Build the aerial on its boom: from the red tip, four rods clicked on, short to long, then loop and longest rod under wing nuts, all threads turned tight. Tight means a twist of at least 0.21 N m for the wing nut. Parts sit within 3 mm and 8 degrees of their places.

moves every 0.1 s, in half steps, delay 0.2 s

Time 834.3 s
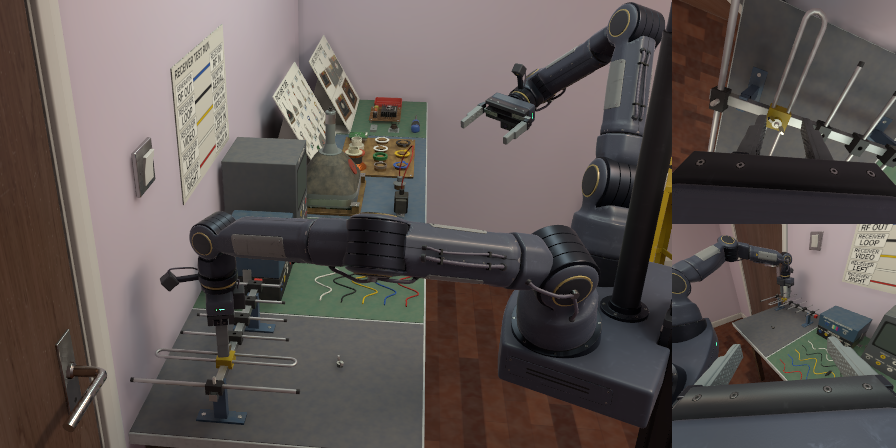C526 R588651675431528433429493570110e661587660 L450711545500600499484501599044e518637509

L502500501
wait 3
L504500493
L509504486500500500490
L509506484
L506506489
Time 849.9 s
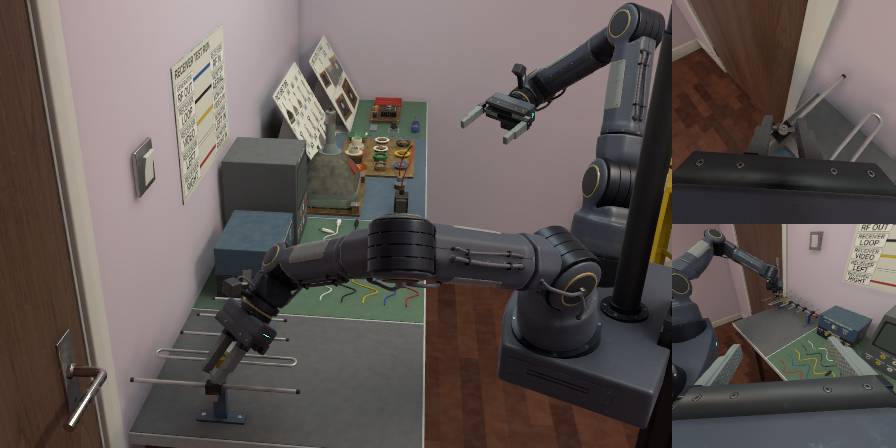C526 R588651675431528433429493570110e661587660 L447709521444571458439499579029e526630494

hold
L503498499501500498500
L503500499506508489500
L503500499509514478500
L503498497513518473500
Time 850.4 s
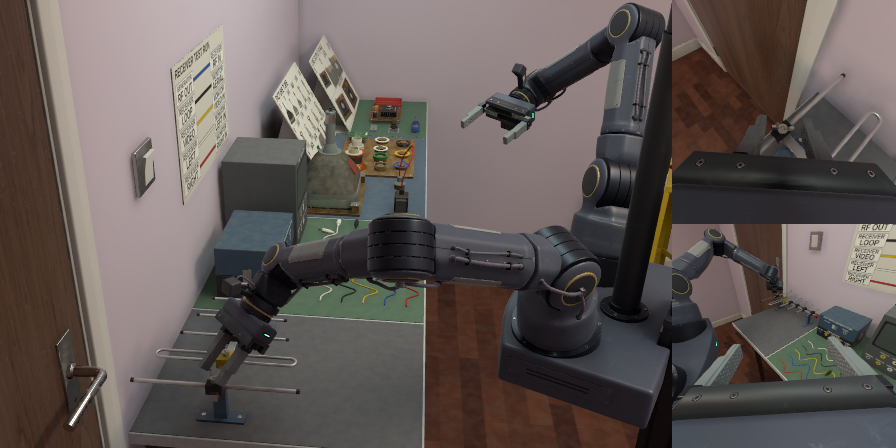C526 R588651675431528433429493570110e661587660 L447709522444572458440500580044e526630494

L502498501514520471500
L502498501514520471500
L503500503512520470500
L504498501512520470500
L506498502511520472500
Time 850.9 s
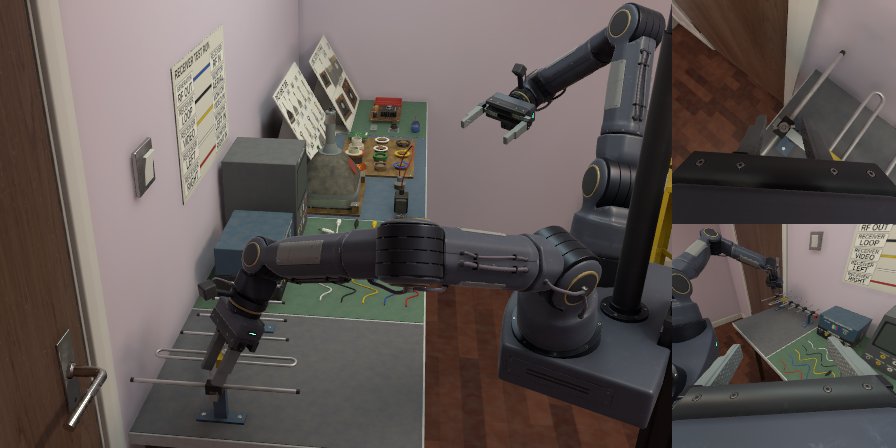C526 R588651675431528433429493570110e661587660 L448709522461589476456504590044e528630490

L510500501513518473500
L516500501514520471500
L525500495514520471500
L531500489512520470500
L529498476512518470500
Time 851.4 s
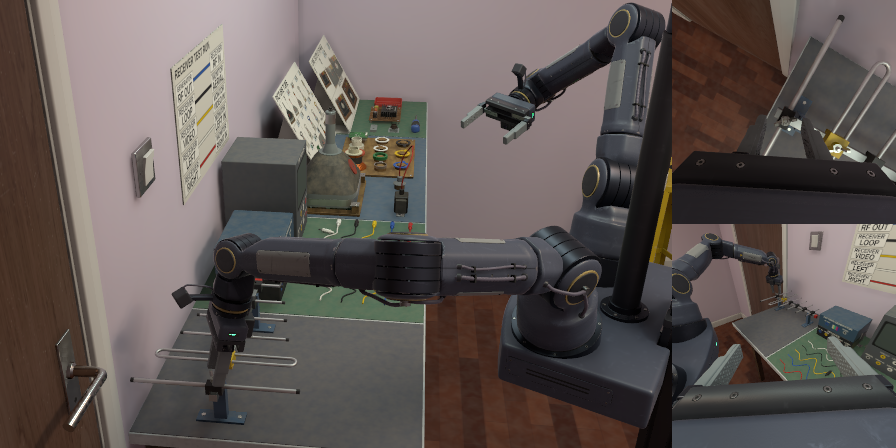C526 R588651675431528433429493570110e661587660 L451710522482598492473503596044e528635488

L520498464511518474500
L509500459507512483500
L498500461
L481500473501500498500
L468498483
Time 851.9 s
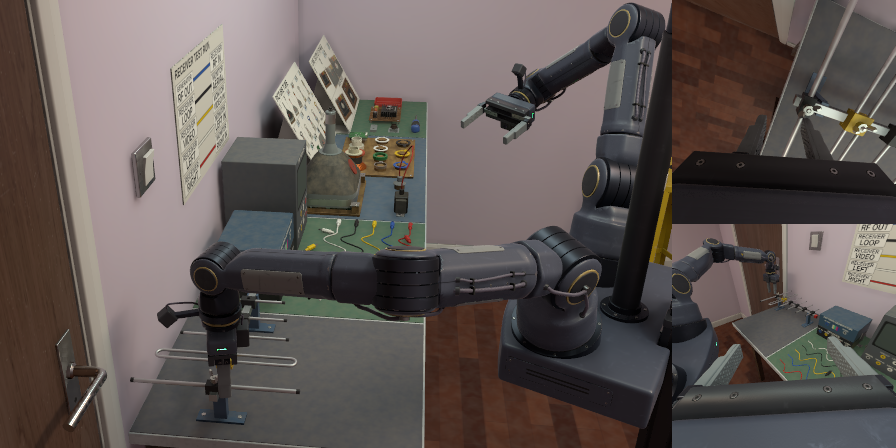C526 R588650675431528433429493570110e661587660 L454710514500600501485499599044e527640486

L459498495
L461498502
L472498520
L485498533
L501498536
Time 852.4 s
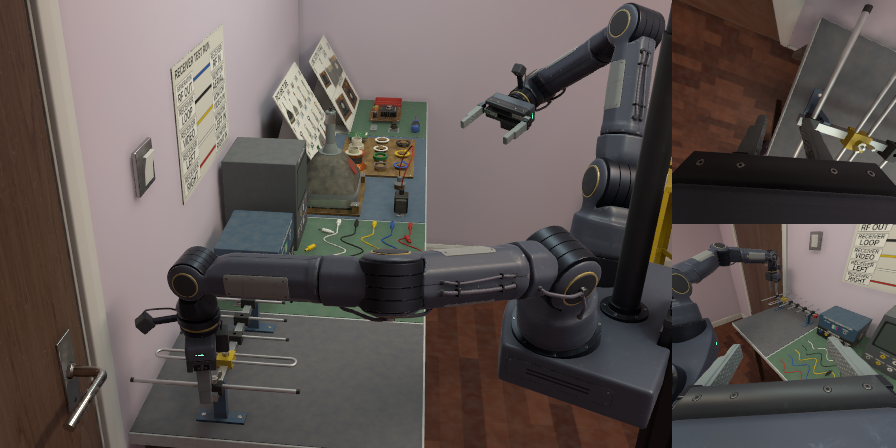C526 R587651675431528433429493570110e661587660 L446710512501600501485499599044e523644493

L516498535
L532498525
L542498514
L544498500e522488463
L538496487e522492465
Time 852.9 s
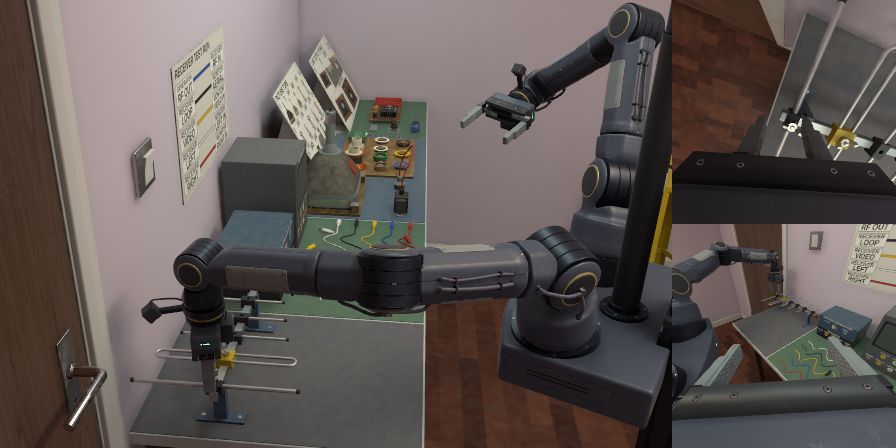C526 R587651675431528433429493570110e661587660 L450710520500600500485500599044e523642493

L526498471
L512498464
L493498464
L476498471
L466500483
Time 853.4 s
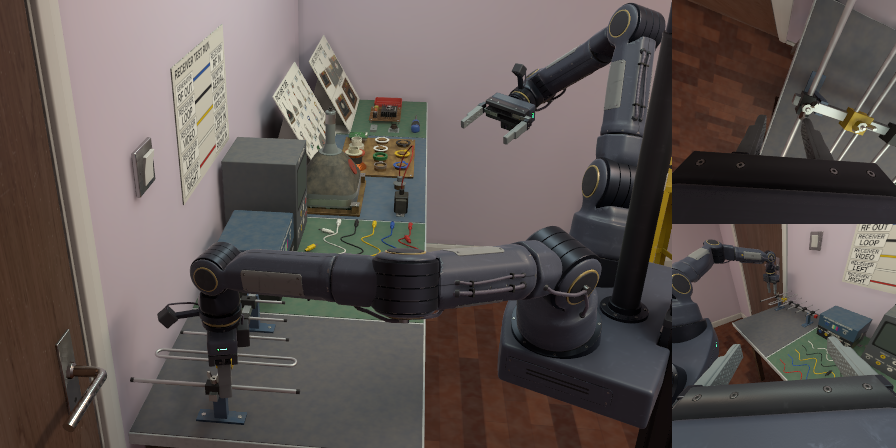C526 R588650675431528433429493570110e661587660 L454710514500600501485499599045e527641486

L460500493
L464500507
L474498523
L486498536
L500498538
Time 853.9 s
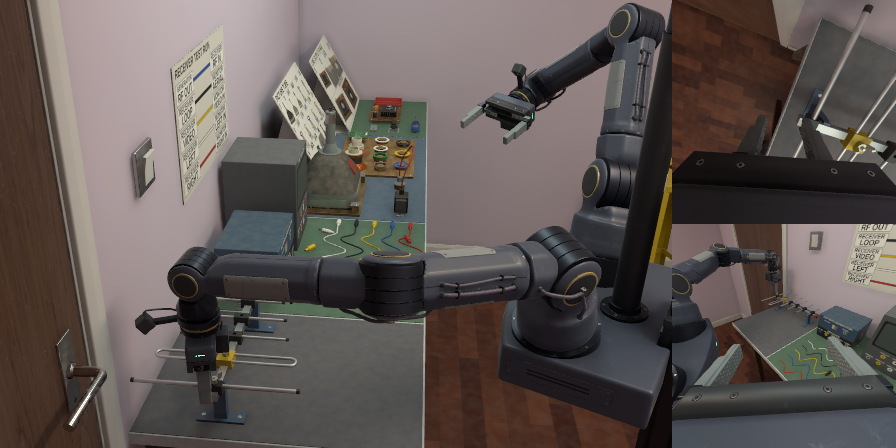C526 R587651675431528433429493570110e661587660 L446710513500600501485499599044e523644493

L519498533
L535498522
L546498508
L546498502
L535496484
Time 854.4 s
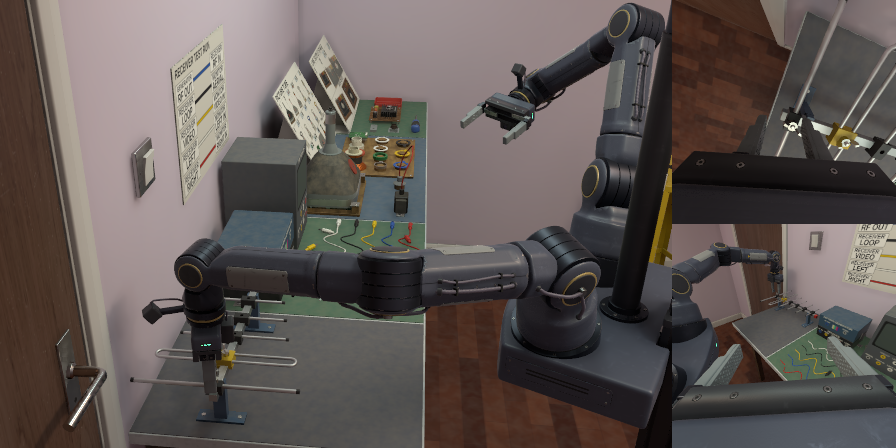C526 R587650675431528433429493570110e661587660 L450710520500600500485500599044e523642492

L521498469
L504498461
L491498463
L476498471
L466500483
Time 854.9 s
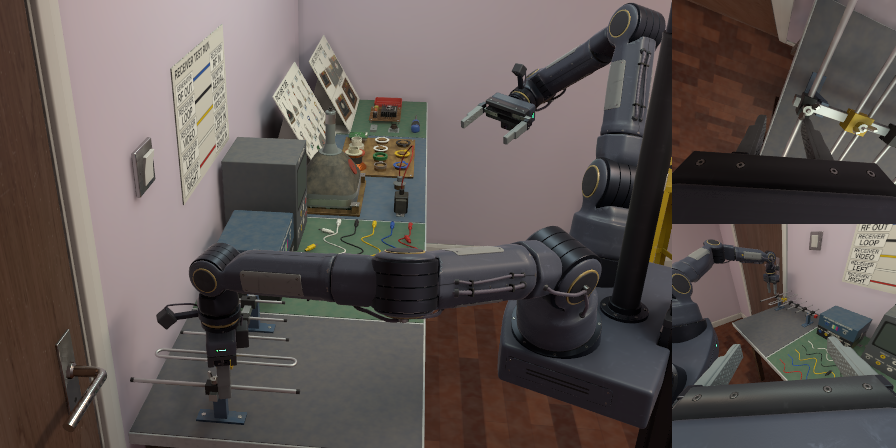C526 R588651675431528433429493570110e661587660 L454710515500600501485499599045e527640487

L460500500
L461498509
L476498524
L489498534
L509498537
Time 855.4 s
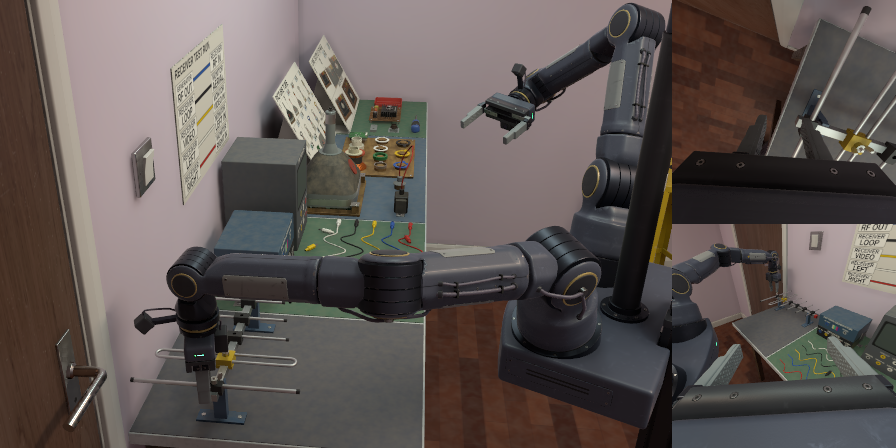C526 R587651675431528433429493570110e661587660 L445710513500600501485499599044e521645495

L525498533
L538498521
L543498510
L542498495
L533498481
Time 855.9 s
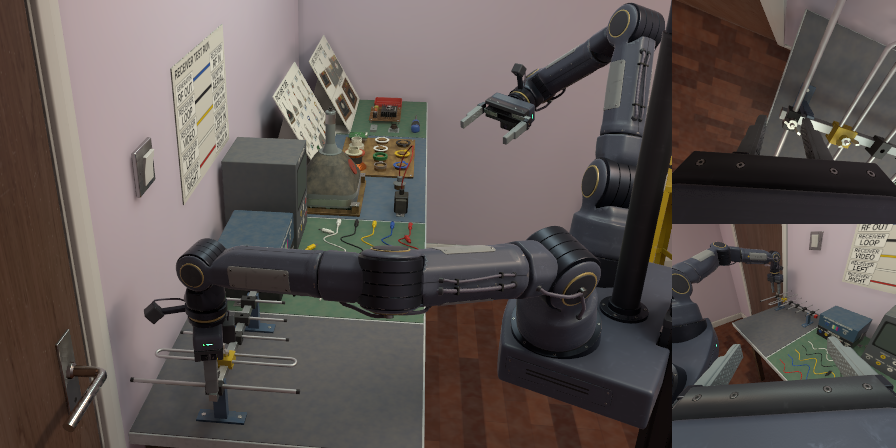C526 R587651675431528433429493570110e661587660 L451711520500600500485500599044e524642492

L519498466
L506498462
L488498467
L472500476
L461500490
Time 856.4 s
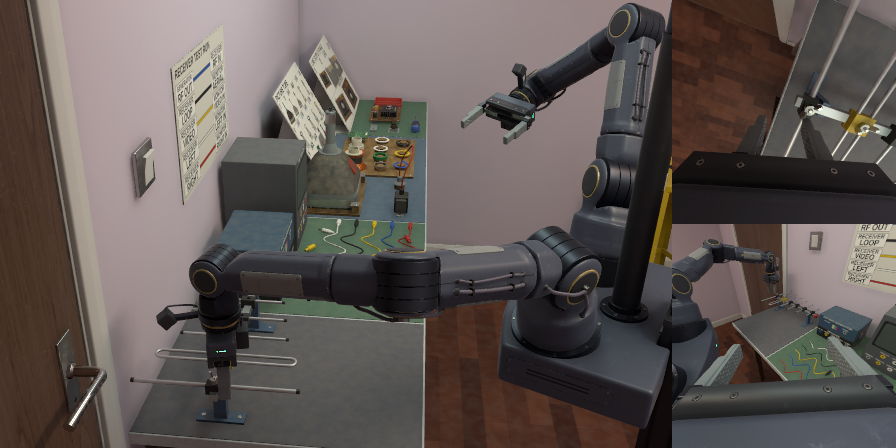C526 R588650675431528433429493570110e661587660 L454710513500600501485499599044e527640487

L459498497
L467498512
L478498529
L495498536
L507498538
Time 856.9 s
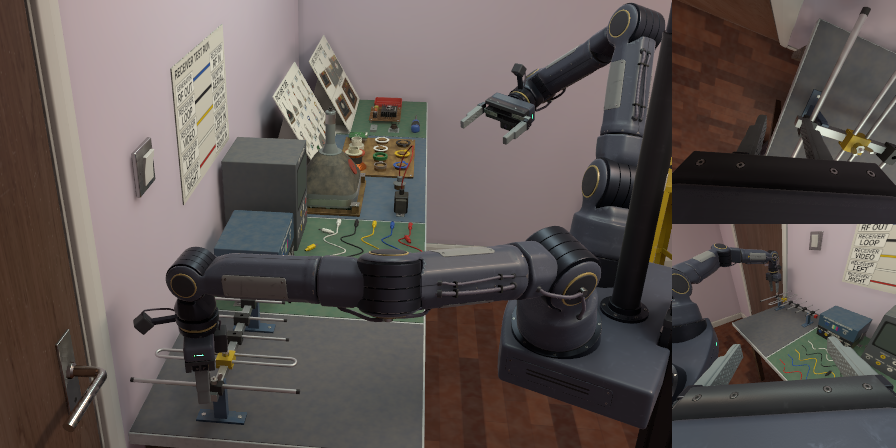C526 R587651675431528433429493570110e661587660 L445710514501600501485499599044e521645495

L526498529
L536498518
L530498505
hold
hold
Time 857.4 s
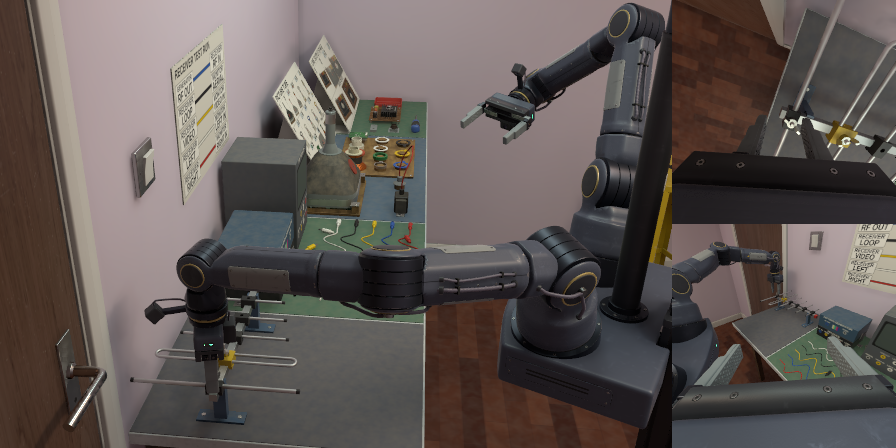C526 R588650675431528433429493570110e661587660 L450711520500600500485500599044e523642492

L502498501
L501498503
L498502508
L494506513500500500490
L494508513
L496506507
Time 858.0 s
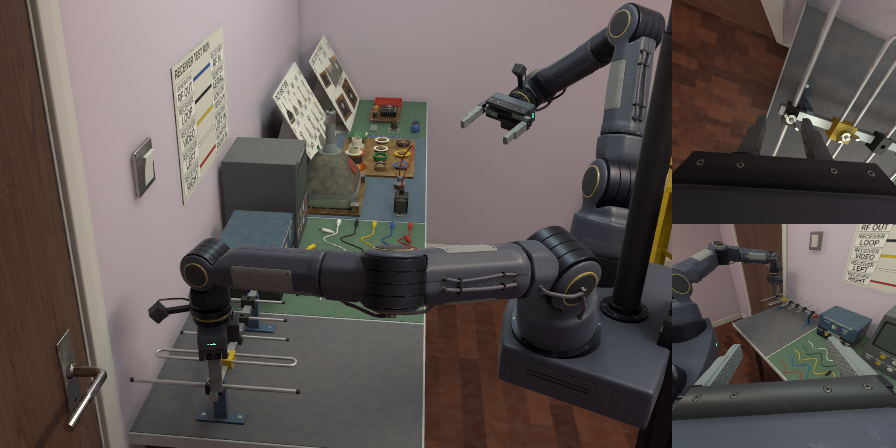C526 R588650675431528433429493570110e661587660 L450711521500600501485499599044e522643494

L499504504
hold
hold
L503498499500500500466
hold
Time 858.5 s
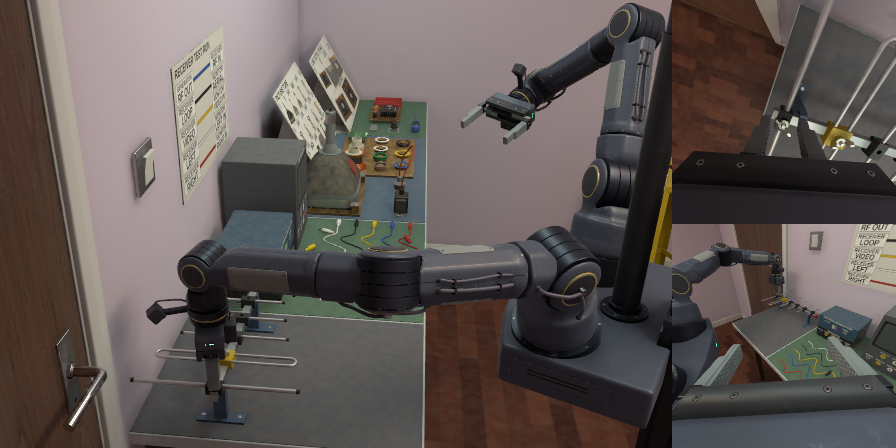C526 R588651675431528433429493570110e661587660 L449713522500600501485499599034e522644495

hold
hold
L502498501500506500500
L502498501500534500500
L502498501499564502500
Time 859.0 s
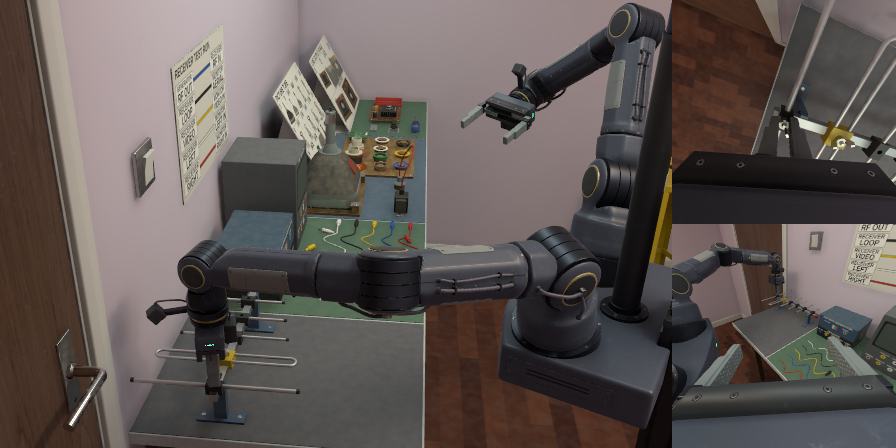C526 R588651675431528433429493570110e661587660 L449713522500600501485499599012e522644495

L502498501499580502500
L502498501500584500500
L502498501500584500500e498512499
L502498501500586500500
L502498501500584500500
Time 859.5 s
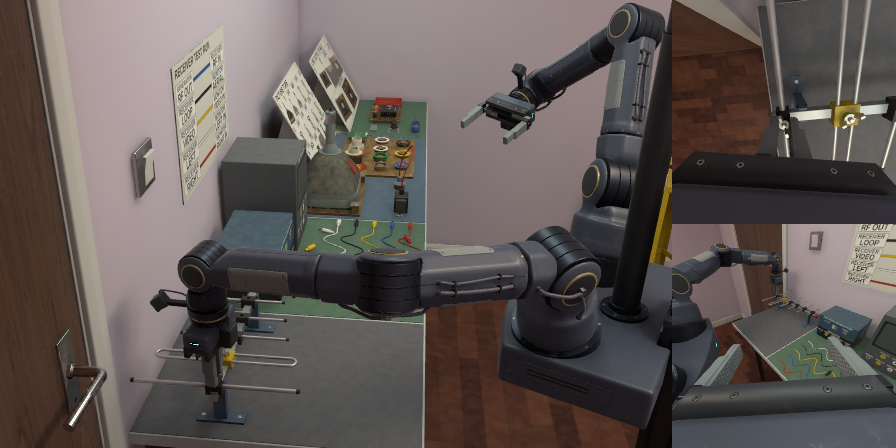C526 R588651675431528433429493570110e661587660 L449713522500600500543500590012e521645494

L502498501500584500500
L502498501500584500500
L502498501500584500500
L502498501500586500500
L502498501500582500500
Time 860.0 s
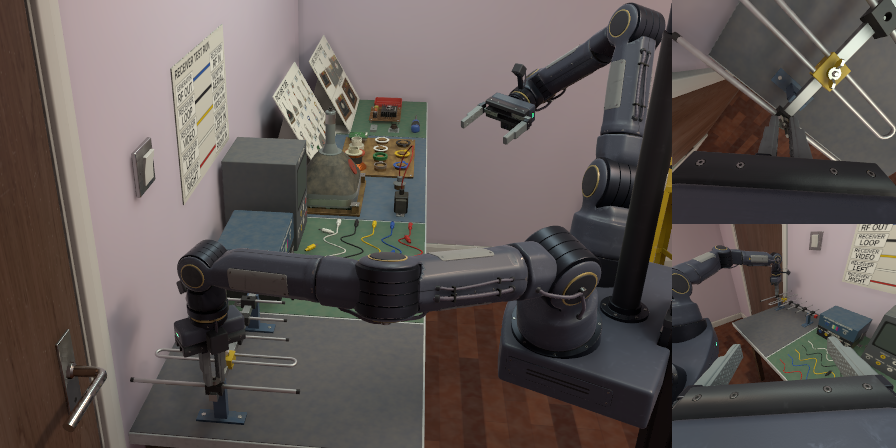C526 R588651675431528433429493570110e661587660 L449713522500600500593500537012e521647494

L502498501500564500500
L502498501500492500500
hold
hold
hold
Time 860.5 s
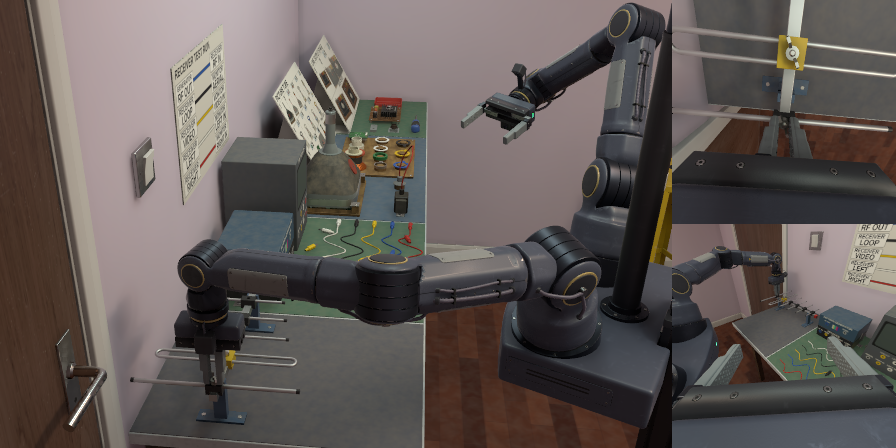C526 R588651675431528433429493570110e661587660 L449713522500600500600500503012e521647494

hold
L503498499500498500520
hold
hold
hold
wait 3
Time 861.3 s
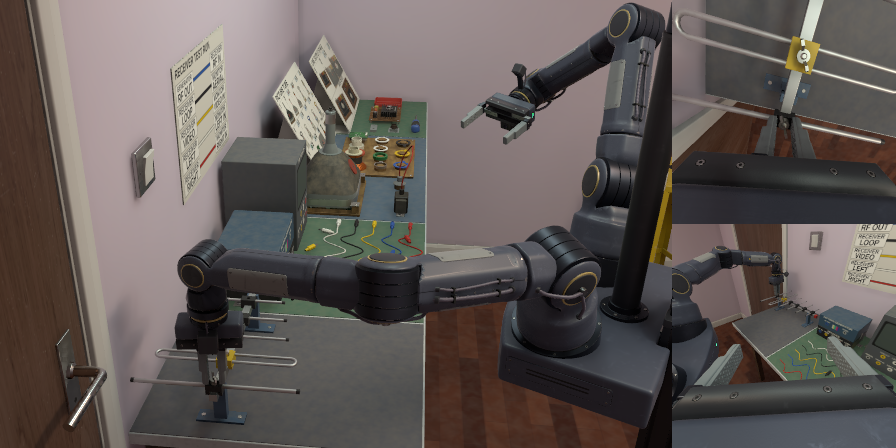C526 R588651675431528433429493570110e661587660 L449713522501600500600499505031e521647494

L502484501501498504500
L502468501500494506500
L504450499500486513500
L506444500503480518500
L508446501506474521500
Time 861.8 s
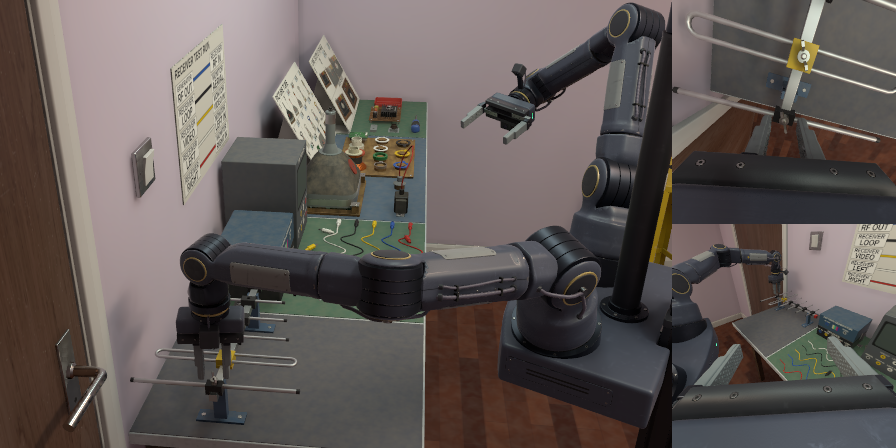C526 R587651675431528433429493570110e661587660 L449707522496600500599504510032e523643492

L512456502509472524503
L516470503512472523500
L518476504514472521511
L518480504519474521500
L522480505521474519513
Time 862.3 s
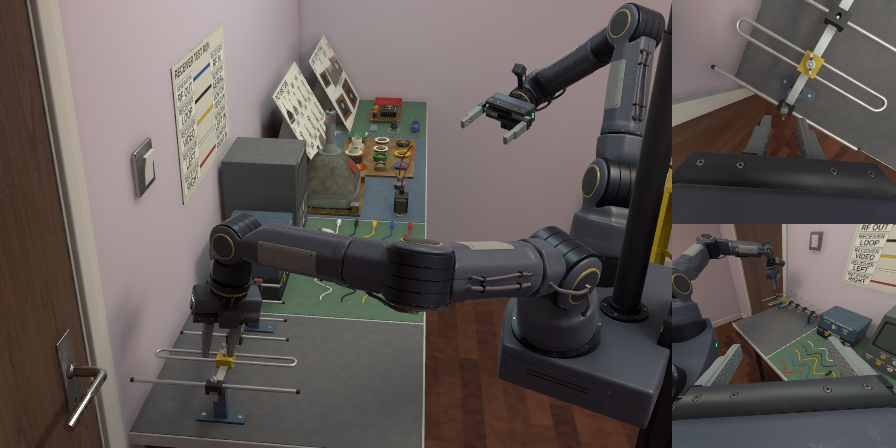C526 R588651675431528433429493570110e661587660 L451698523478598503593520532034e531634483

L526482504522474518500
L527482507525474514511e546490460
L528482505525476512500
L528482503526476511509
L530480505526476511500
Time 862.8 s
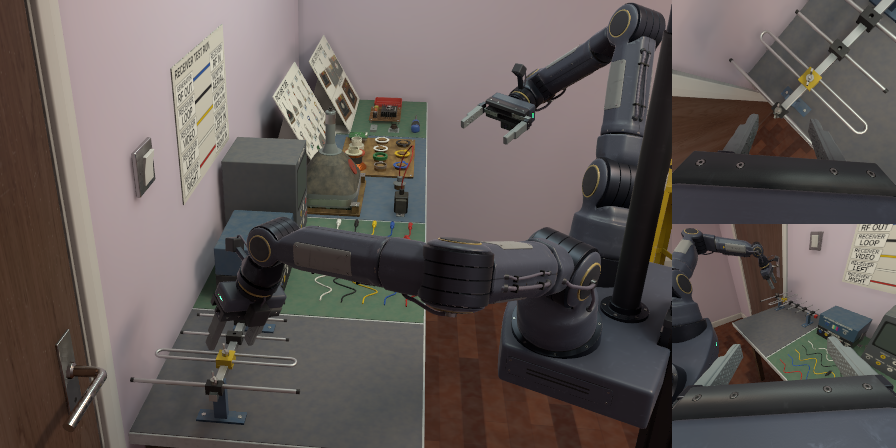C526 R588651675431528433429493570110e661587660 L458693524460590515577524559065e545629472

L530480505527474509500
L530480505527476507500
L528480503528476505500
L524480504528478503500
L518482504527480502500
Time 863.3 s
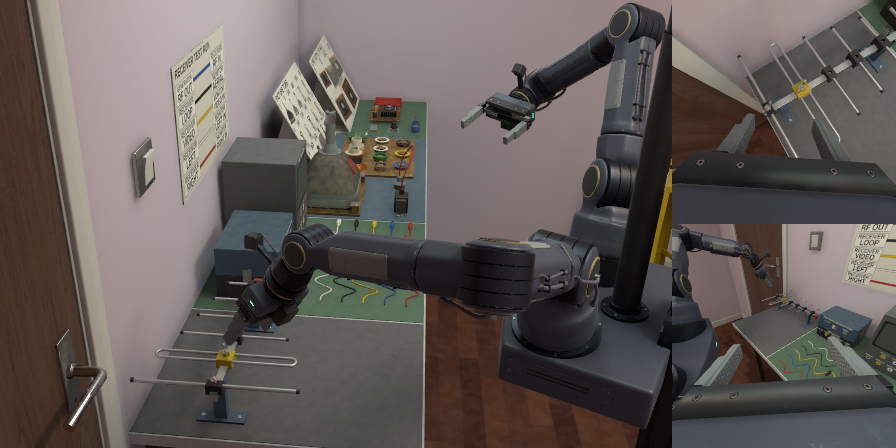C526 R588651675431528433429493570110e661587660 L465688525449582526561513579074e557624465

L512488502520484502500
L506492502515490501500
L502496501508496501500
hold
hold
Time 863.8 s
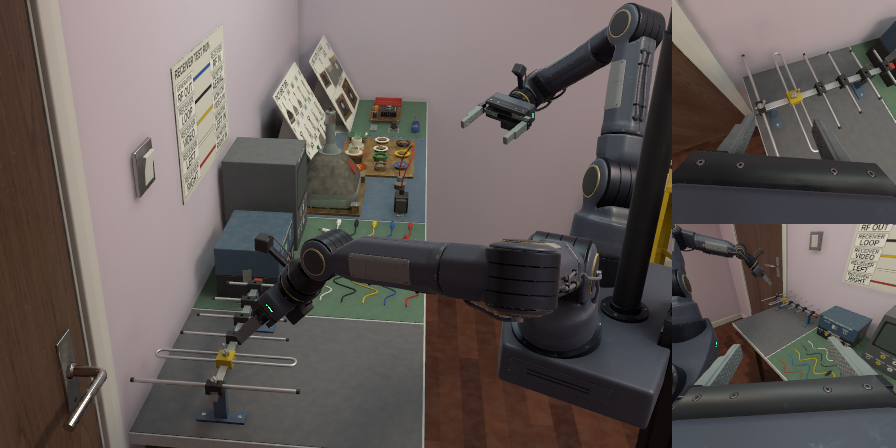C526 R588651675431528433429493570110e661587660 L467686526445577532550500586074e562624463

hold
hold
hold
hold
hold
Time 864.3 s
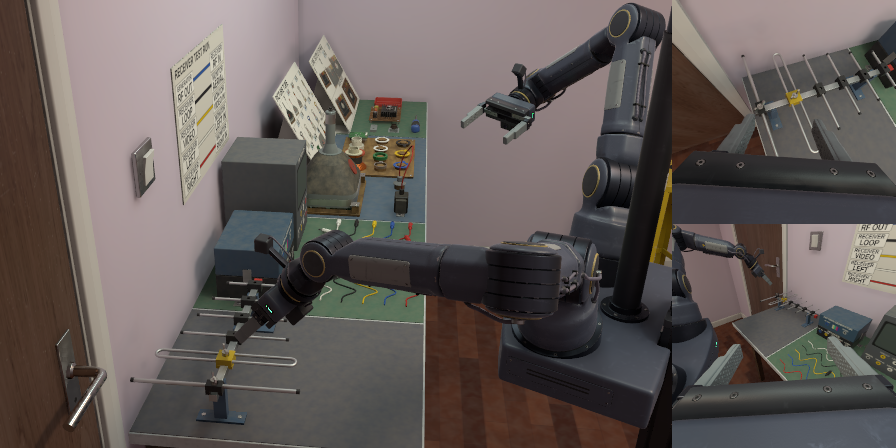C526 R588651675431528433429493570110e661587660 L467686526445577533551500586074e562624463

hold
hold
hold
hold
hold
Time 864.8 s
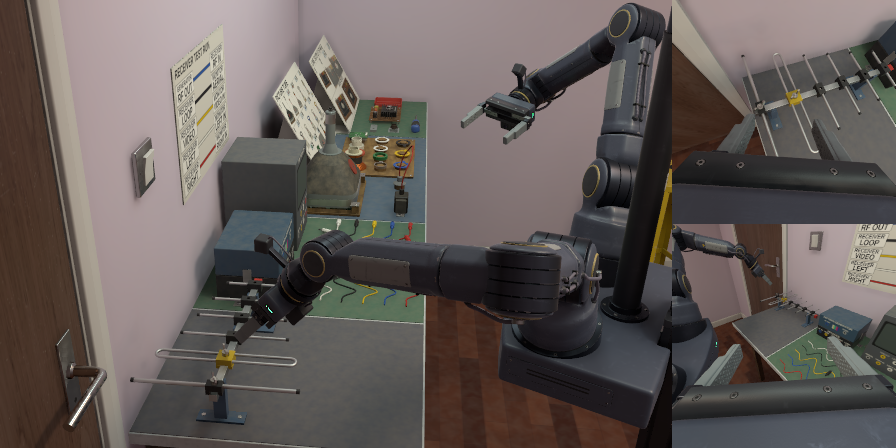C526 R588651675431528433429493570110e661587660 L467686526445577533551500586074e562624463

done
